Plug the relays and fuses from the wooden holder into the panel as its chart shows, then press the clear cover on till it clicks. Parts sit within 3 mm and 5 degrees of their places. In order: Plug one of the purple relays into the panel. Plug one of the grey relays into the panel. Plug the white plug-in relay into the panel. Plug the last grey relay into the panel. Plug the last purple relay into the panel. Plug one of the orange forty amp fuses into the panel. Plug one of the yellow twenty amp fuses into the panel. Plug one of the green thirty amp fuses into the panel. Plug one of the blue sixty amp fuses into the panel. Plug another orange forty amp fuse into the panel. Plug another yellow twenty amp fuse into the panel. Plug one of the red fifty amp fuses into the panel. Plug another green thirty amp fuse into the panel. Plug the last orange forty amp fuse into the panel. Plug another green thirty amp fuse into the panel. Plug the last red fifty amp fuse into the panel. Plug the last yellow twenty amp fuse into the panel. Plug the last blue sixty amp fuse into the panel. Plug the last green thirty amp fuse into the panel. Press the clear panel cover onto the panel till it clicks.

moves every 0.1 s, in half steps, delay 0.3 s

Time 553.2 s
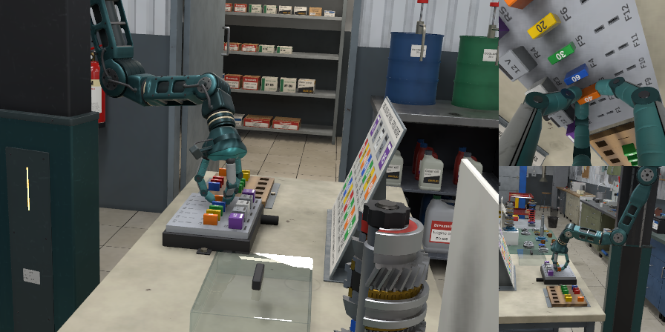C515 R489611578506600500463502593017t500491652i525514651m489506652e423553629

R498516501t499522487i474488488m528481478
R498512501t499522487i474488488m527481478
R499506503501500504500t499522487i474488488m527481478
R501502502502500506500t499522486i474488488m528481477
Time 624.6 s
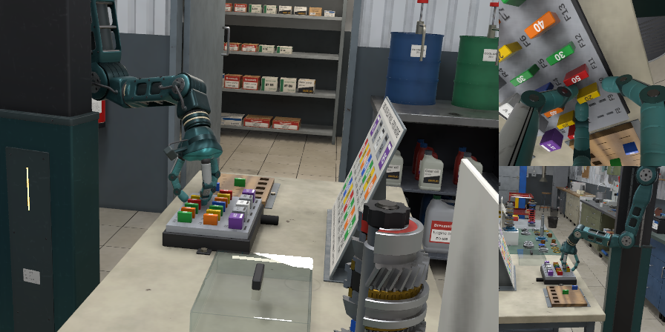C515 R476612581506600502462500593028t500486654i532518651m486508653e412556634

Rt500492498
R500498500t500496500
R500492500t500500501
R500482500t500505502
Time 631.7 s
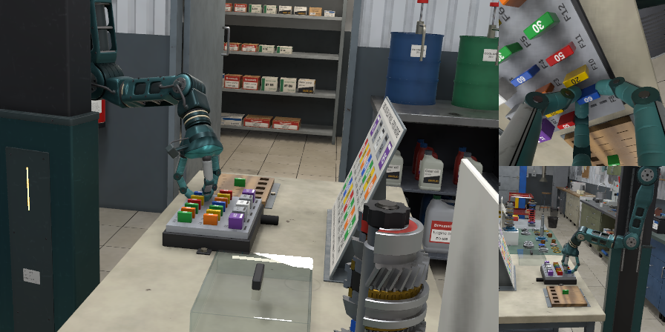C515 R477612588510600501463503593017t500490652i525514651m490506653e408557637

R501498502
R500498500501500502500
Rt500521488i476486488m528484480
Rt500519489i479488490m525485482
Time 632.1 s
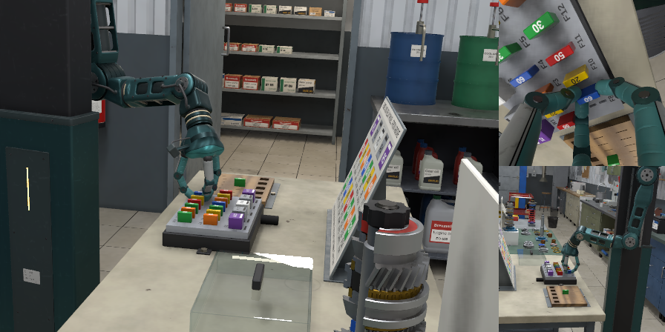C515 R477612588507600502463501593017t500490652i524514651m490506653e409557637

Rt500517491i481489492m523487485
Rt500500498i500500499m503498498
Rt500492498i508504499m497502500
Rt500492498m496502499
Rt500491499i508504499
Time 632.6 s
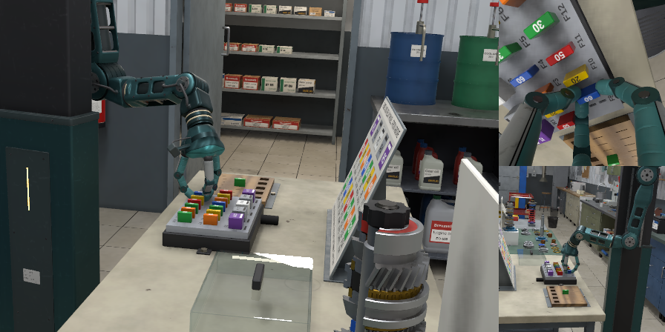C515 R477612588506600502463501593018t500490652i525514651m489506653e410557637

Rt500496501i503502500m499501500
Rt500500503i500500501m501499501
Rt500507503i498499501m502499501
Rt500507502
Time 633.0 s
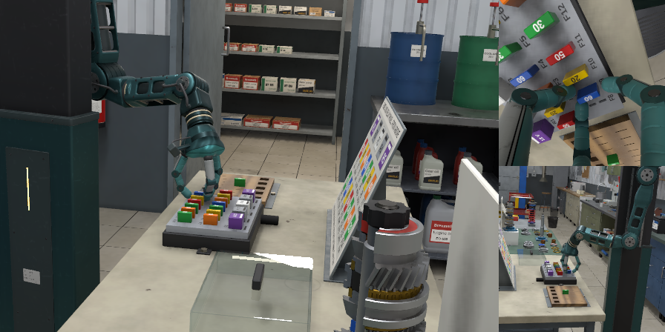C515 R477612588506600502463501593032t500481650i533519650m486508652e410557637

Rt500509501
Rt500505499
Rt500499498m502499499
Rt500492498m504498498
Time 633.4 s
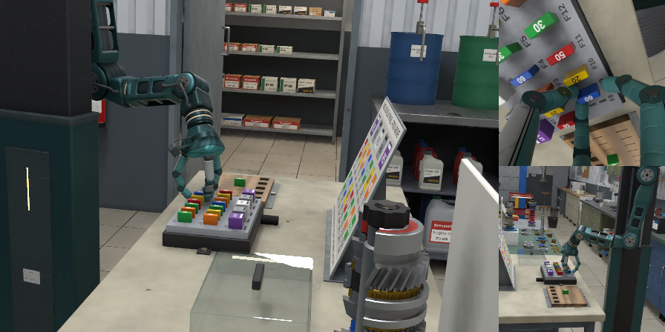C515 R477612588506600502463501593027t500487653i532518651m487508654e410557637

Rt500492498m505497498
Rt500493499m505497498
R500498500
R499492498t500501500
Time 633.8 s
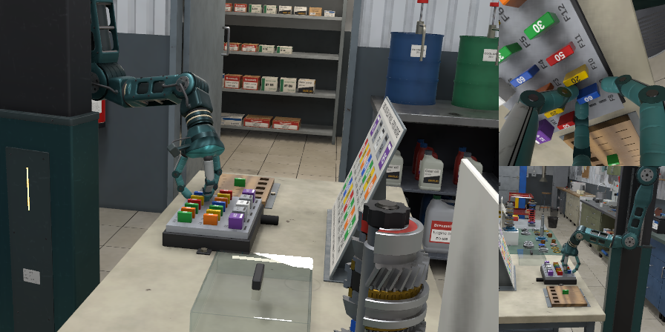C515 R477612588506600502463501593028t500485652i531518651m488507653e410557637

R500480500t500506501m503499499
R501462504t500505501m501499499
R505452515m501500500
R517460543501500502500m498501500
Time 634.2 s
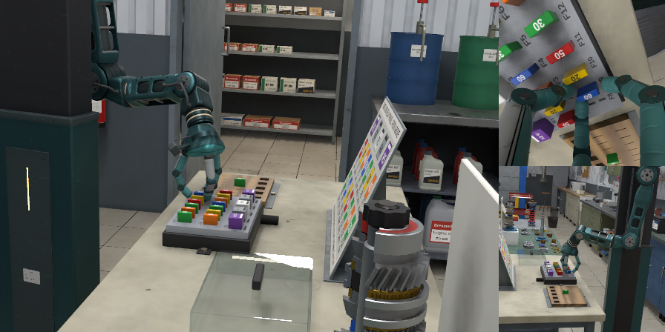C515 R477611588506600502463501593029t500481651i531518651m489506653e410557637

R529474573499500504500t500499501i500500501m497502501
R538488593t500499500m497502500
R540498600
R541500602501500504500
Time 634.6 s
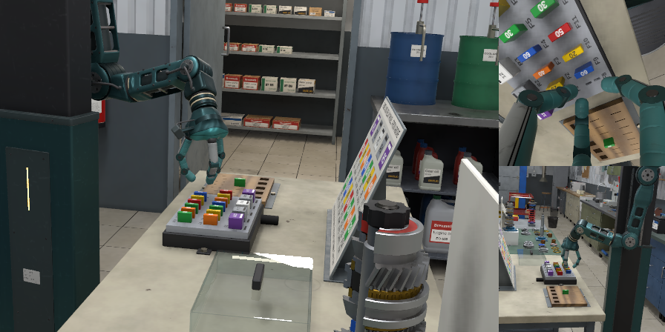C515 R479602594506600501463501593026t500485652i531518651m489506652e410557637

R540500600
R542500600501500504500
R540502600
R539504597501498502500
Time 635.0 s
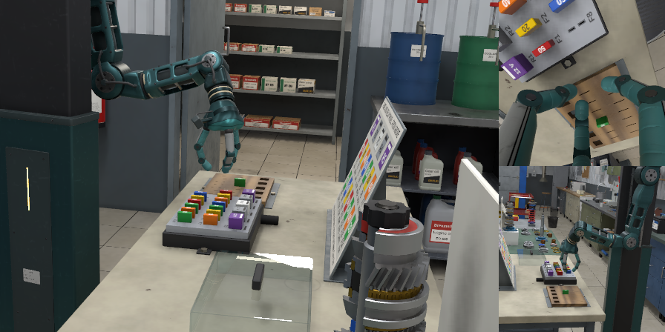C515 R488601616503600500463501593028t500484652i532518652m487508653e414556640

R533512586499498503500
R528528569501500502500
R520544546
R510552524503500501500
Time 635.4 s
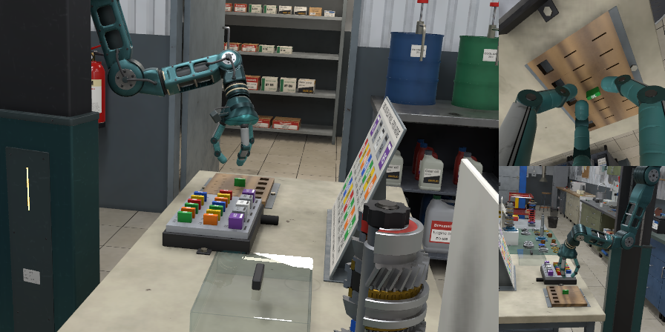C515 R496602637502600500463501593028t500484652i532518652m487508653e422555644

R503552508
R500542500
R499532498
R500522500
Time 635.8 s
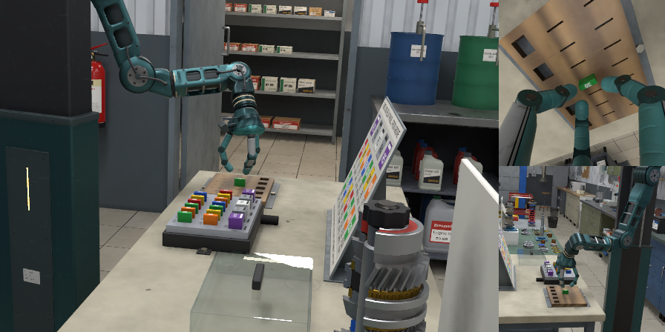C515 R499612645500600500463500593028t500484652i531518652m487508653e428553648

R500514500
hold
hold
Rm501500500
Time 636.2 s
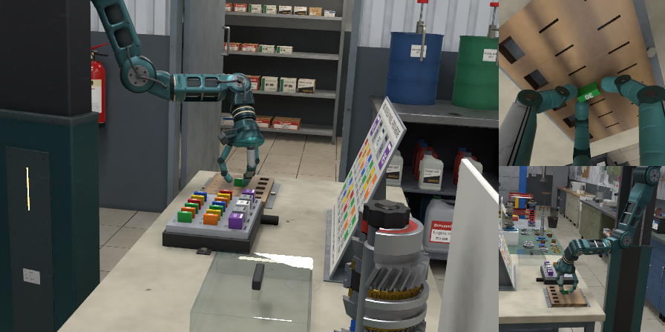C515 R499618645500600500463500593028t500484652i531518652m487508653e429552648

Rt500504500i496498500m504497500
hold
Rt500504500i496498500m505497500
Rt500499500i496498500m501500499
Rt500501499i499500500m503498498
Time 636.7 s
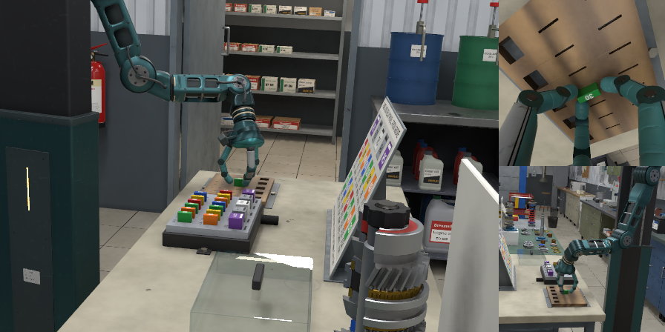C515 R499619645500600500463500593025t500486652i530517652m489507653e429552648

Rt500510495i489493496m513492492
R499494498t500517491i480489491m521488486
R500486500i480488491m521488486
R500472500t500516491
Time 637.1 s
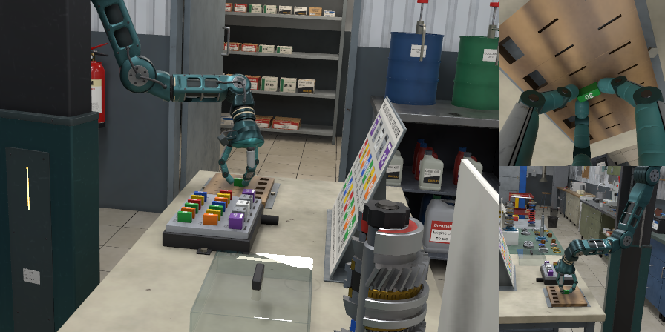C515 R499619645500600500463500593022t500487652i528516652m490506653e429552648

R499458498
R494444489m520488486
R490438476m520488486
R479446450t500517491i480488491m521487485
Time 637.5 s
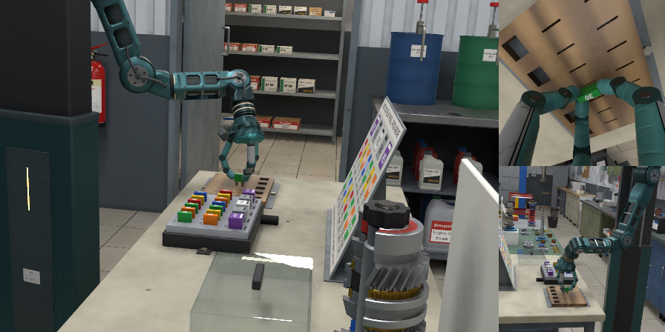C515 R499614645500600500463500593018t500488652i526515652m491505652e428553648

R466460425t500519489i477486489m524486482
R461478410t500521488i475485487m526484480
R460492406t500522487i474484486m527483479
R459500404498500501500t500520488i477486488m525485481
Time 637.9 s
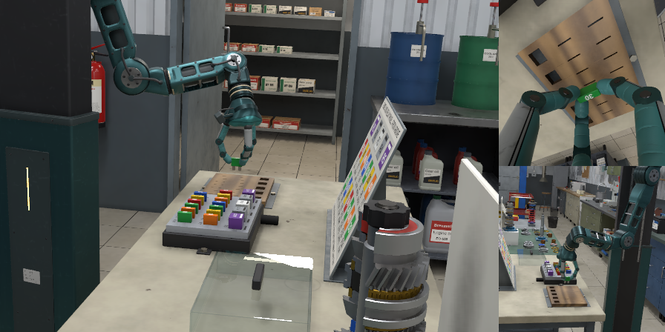C515 R496603637501600500463500593018t500488652i526515652m491505652e425554646

R459500404t500517491i481488491m521487485
R460500408t500516492i482489492m519488487
R463502415t500518490i479487490m522486484
R467508427t500516492i482489492m519487487
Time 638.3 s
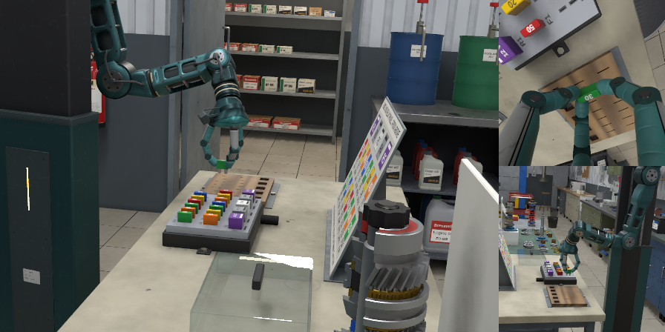C515 R487601617500600501463500593018t500488652i526515651m491505652e417556641

R473516439t500516491m519487486
R483526462i482489492m519487486
R491530480i482489492m519487486
R497524492m519487486
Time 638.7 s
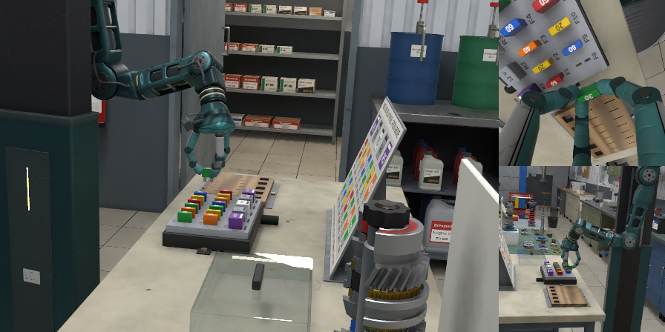C515 R480602600500600501463499593018t500488652i526515652m491505652e413556638

R499516498m519487486
R500508500m519487486
Rm519487486
Ri482489491m519486486
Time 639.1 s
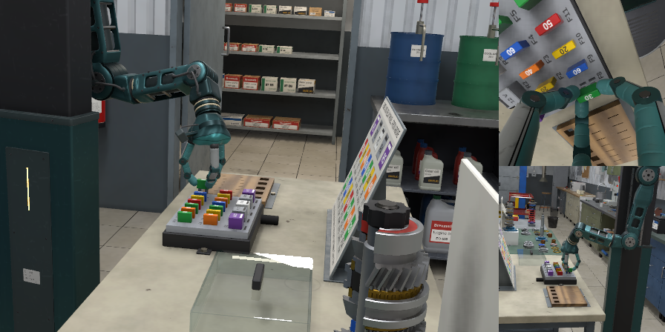C515 R478607595500600500463500593018t500488652i526515652m491505652e411557637

Ri482488491m519486486
Ri482488491m519486486
R499504503495496498500i482488491m519486486
R498506505490492497500i482488491m519486486
R498508505493494498500i482488491m519486486
R500508500i483488491m518486486
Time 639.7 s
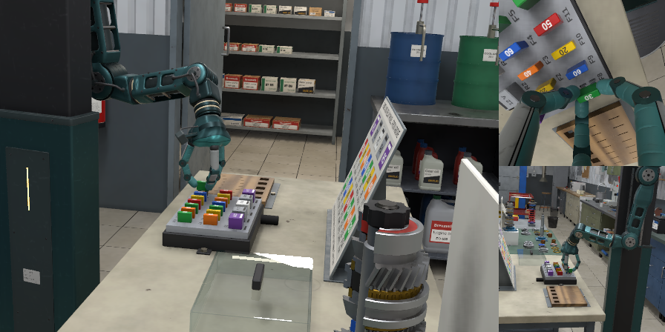C515 R478608595500600500463500593018t500488652i526515651m491505652e411557637

R500512500i483488491m518486486
R502512499499500498500i483488492m518486487
R500514500t500517490i481487491m520485485
R498514501501500496500t500519489i479486490m522483483
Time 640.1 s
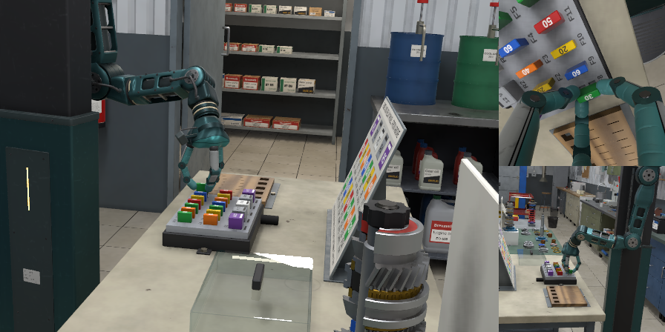C515 R478609596502600495459505591018t500488652i526515651m491505652e409557639

R496514501500500494500t500521487i476484487m525482480
R496516501500500494500t499522487i475484487m526481479
R496518501501500496500i475484487m526481479
R496522501501500496500i476484488m526481479
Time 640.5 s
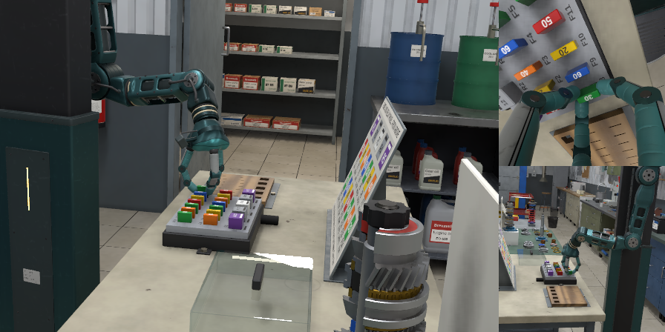C515 R478611596504600495459506591018t500488652i526515651m491505652e408557639

Ri476484488m526481479
Ri476484488m526481479
R498510501501500504500i474485487m528484478
R498504501502500506500
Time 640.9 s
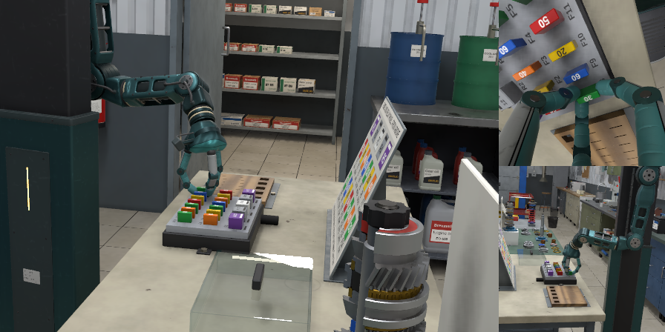C515 R478612596508600495459508591017t500489652i525514650m491505652e405557640

R500502500502500506500
R500500500501500504500
hold
Rt500519489i477487489m525485481
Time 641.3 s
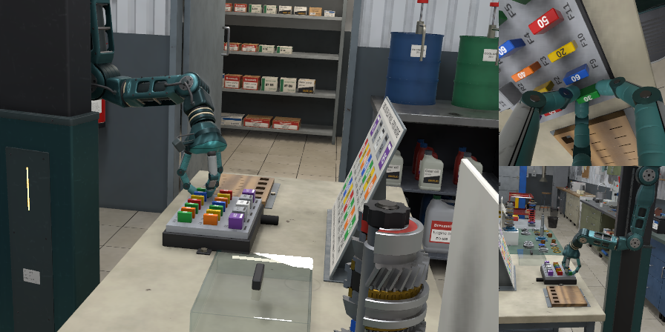C515 R478612596507600495459507591017t500488652i525514650m491505652e406557640

Rt500515492i482490493m521488486
R498500501
Rt500497500i501501499m503498497
Rt500496500i507504499m494504500
Rt500496499i506504498
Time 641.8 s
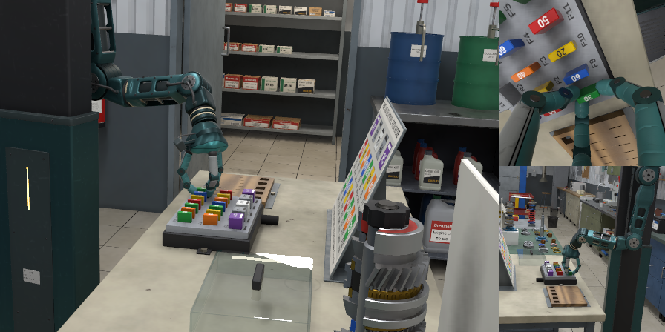C515 R478612596505600495459506591018t500488652i525515651m491505652e407557639

R500500500i508505499m494504499
Rt500501500i503502501m497502500
Rt500501501i501500503m500500501
hold
Rm502499501
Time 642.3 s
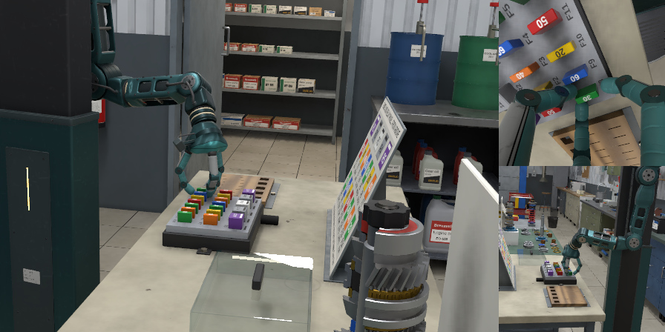C515 R478612596505600496459506591030t500483651i532518649m485508652e407557639

hold
hold
hold
R500494500i499500500
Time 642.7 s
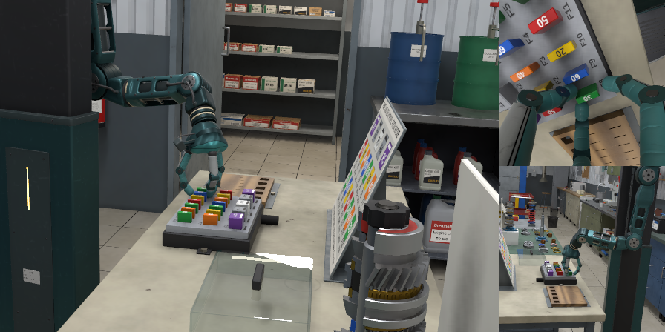C515 R478612596505600496459506591030t500484652i533519652m486508653e407557639

R500486500
R500474500
R500460500
R500448500
R500440500
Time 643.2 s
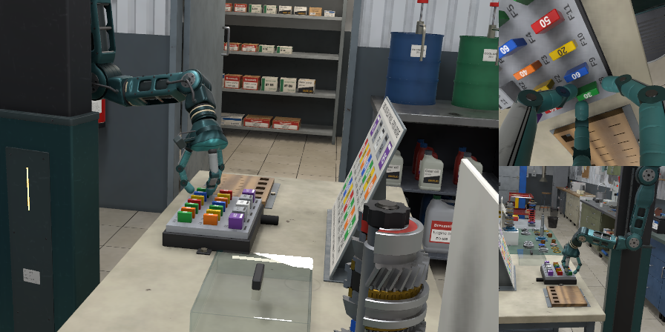C515 R478610596505600496459506591029t500484652i532519652m486508653e407557639

R500442500
R500450500501500502500
R500466500
R500480500
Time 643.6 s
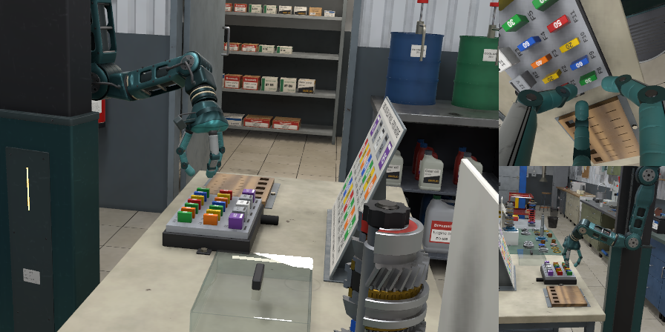C515 R478599596505600495459506591029t500484652i532518652m486508653e408557639

R500490500
hold
R500500500
hold
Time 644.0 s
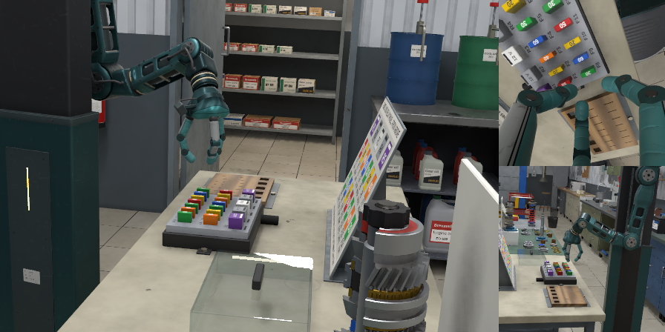C515 R478592596505600496459506591029t500484652i532518652m486508653e410557638

B499500501
B491500511
B476499528
B462498547
R495500491 B454498556
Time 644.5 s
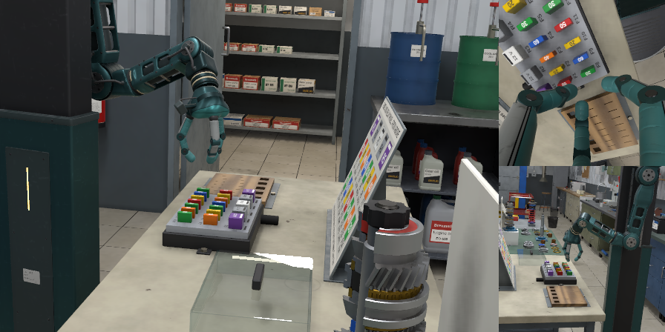C515 R478592596504600496459506591029t500484652i532518652m486508653e410557638

B453498555
R501500497500498500500 B460498547
B475499531
R506502511498500501500 B490499511
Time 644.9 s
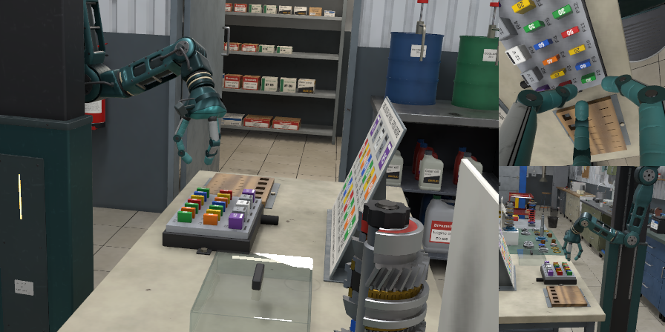C515 R476592592505600496447506585029t500484652i532518652m486508653e404557626

R502500512 B492500500
B483500497
B471500499
R497500484 B460500500
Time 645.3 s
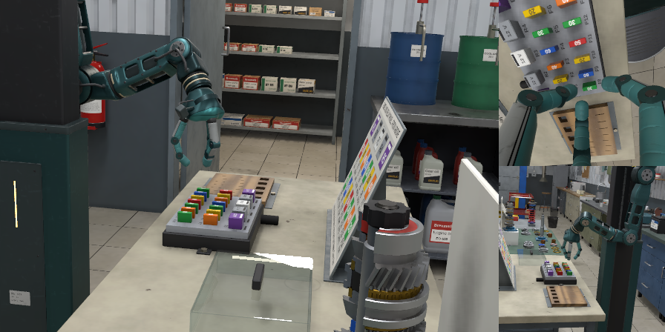C515 R476592589505600497440506580029t500484652i532518652m486508653e400557616

B451500500
B444500500
B439500500
B434500500
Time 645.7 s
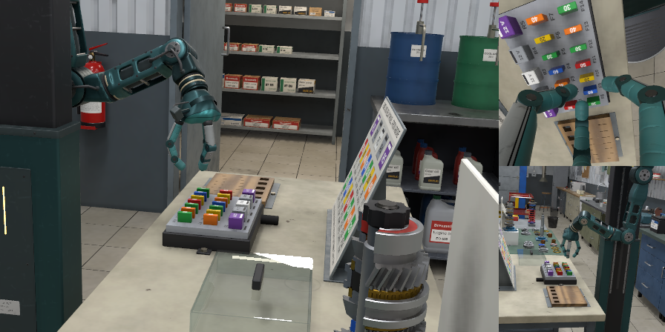C515 R473592575505600496441506580029t500484652i532518652m486508653e399557605

B432500500
B432500500
B433500500
B437499501
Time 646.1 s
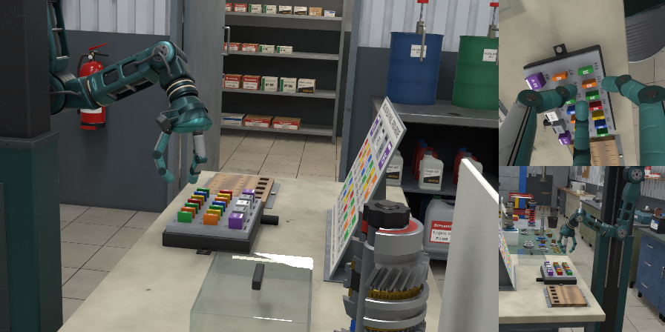C515 R470592549505600496441506580029t500484652i532518652m486508653e395557579

B443499501
B450500499
B458500497
B468500499
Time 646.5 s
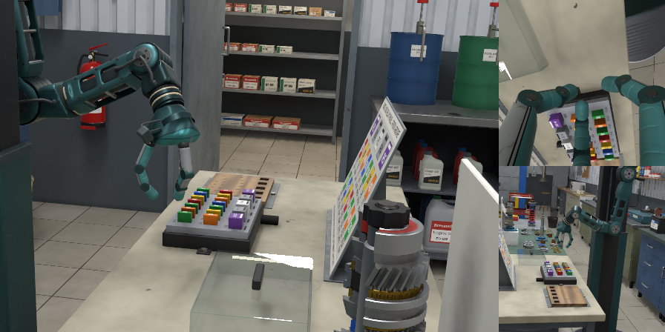C515 R466592521505600497440506580029t500484652i532518652m486508653e391557551

B478500500
B489500500
hold
hold
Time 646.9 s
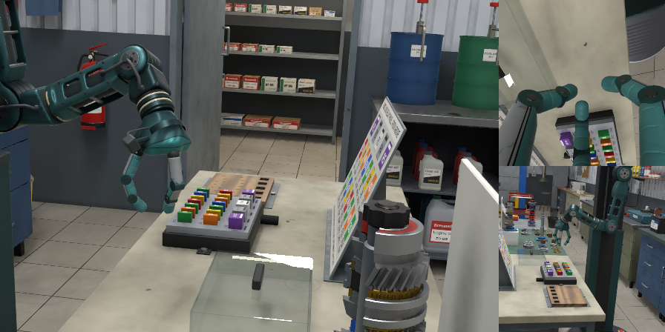C515 R464592504505600497441506580029t500484652i532518652m486508653e389557533

hold
hold
hold
hold
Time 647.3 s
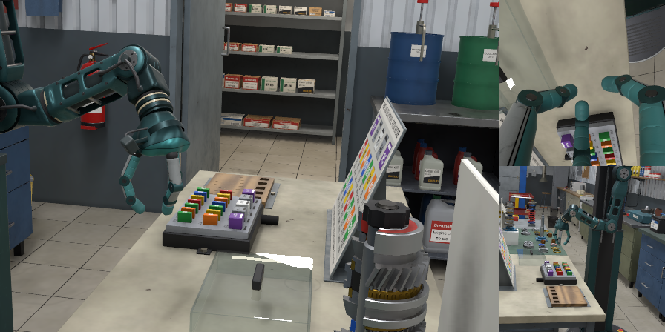C515 R464592503505600496441506580029t500484652i532518652m486508653e389557530

hold
R501500502
hold
Rt500495500i494496500m495503499
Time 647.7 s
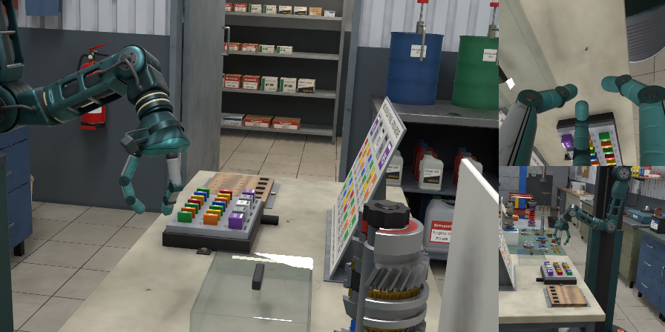C515 R464592503505600496441506580029t500484652i532518652m486508653e389557530

R503500497t500487500i492496500m490506499
R510502492t500483500i498499500m486508500
R523504488
R536506481t500494500
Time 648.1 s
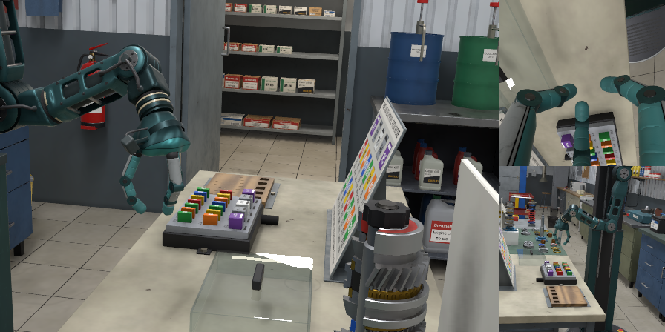C515 R464592503505600496441506580031t500481652i529517652m484509652e389557530

R552508472500496500500
R566510465501490502500
R578510457501482504500
R585510452501478504500
